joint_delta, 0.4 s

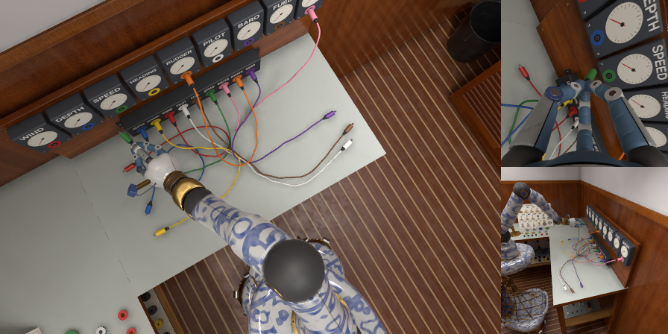R joints -2 31 17 115 0 -33 50, 680 197 1063, 88 32 -36, 47 -74 48, 0, tips 0 -6 148, 4 3 147, -7 5 149. Torso joints 562. Base. Camera 342 50 2018, 16 -9 -98, -50 -87 0

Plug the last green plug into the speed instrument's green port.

R304491319398886616305500t500512494i489492492m514491491 B500500500
